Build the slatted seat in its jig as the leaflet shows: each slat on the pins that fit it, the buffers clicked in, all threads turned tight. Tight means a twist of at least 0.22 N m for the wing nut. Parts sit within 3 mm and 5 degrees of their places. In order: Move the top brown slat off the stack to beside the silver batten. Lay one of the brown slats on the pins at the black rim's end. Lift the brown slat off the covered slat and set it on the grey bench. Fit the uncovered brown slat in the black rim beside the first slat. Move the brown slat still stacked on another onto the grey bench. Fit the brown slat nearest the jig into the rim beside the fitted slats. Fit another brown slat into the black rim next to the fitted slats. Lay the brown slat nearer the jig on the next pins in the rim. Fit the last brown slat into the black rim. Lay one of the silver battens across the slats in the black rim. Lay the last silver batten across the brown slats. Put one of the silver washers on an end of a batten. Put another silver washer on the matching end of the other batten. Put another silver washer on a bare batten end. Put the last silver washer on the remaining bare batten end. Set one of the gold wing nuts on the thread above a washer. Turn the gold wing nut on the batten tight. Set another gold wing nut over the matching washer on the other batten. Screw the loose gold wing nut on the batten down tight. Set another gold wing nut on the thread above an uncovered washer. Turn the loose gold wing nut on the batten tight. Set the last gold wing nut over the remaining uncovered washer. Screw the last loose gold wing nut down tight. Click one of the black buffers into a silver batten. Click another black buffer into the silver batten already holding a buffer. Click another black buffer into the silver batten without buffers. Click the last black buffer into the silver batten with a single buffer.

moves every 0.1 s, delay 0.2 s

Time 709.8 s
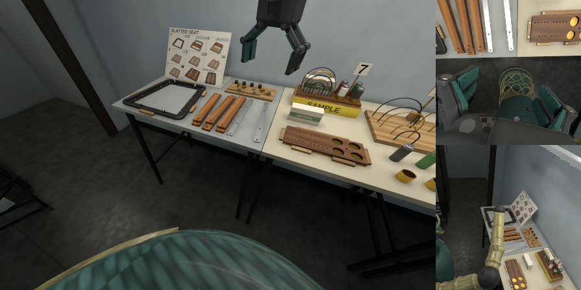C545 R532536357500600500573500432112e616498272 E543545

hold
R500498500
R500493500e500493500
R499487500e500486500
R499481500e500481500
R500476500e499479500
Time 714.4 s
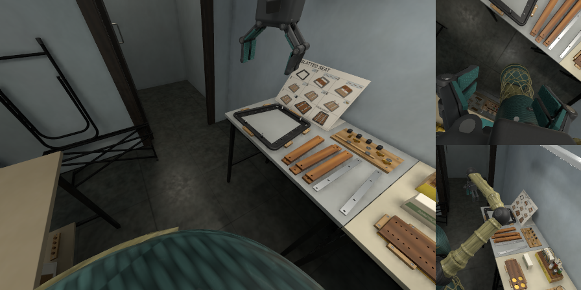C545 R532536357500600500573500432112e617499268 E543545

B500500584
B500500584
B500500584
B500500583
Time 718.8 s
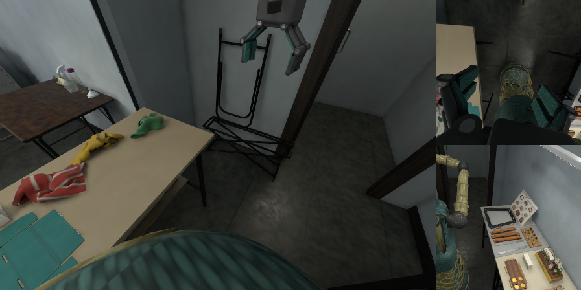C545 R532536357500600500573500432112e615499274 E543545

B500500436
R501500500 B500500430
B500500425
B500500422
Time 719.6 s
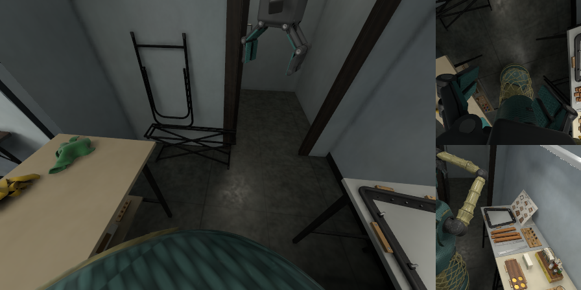C545 R533536357500600500573500432112e614499276 E543545

B500500429
B500500434
B500500441
B500500448
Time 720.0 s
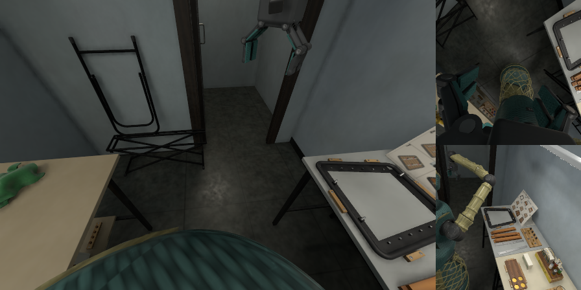C545 R533536357500600500573500432112e615499275 E543545

B500500457
R498500500 B500500466
B500500476
B500500486
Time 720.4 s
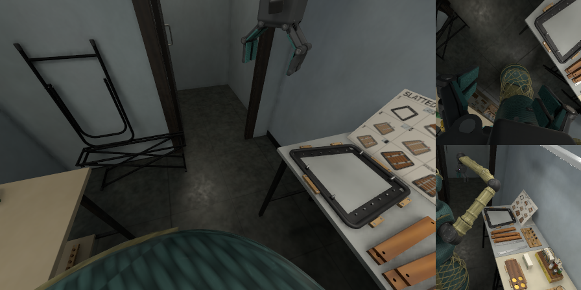C545 R533536357500600500573500432112e615499274 E543545

R499500501
hold
hold
hold
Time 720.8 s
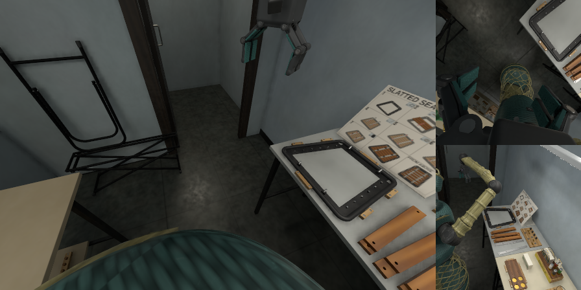C545 R532536357500600500573500432112e616499272 E543545

hold
E495500
E477500
E447500
E413500
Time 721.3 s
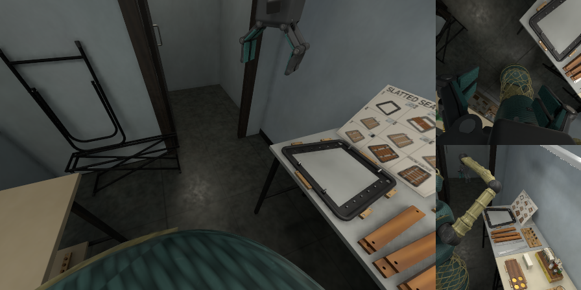C545 R531536358500600500574500433112e615499273 E542545

E384501
E366501
E359501
E367501
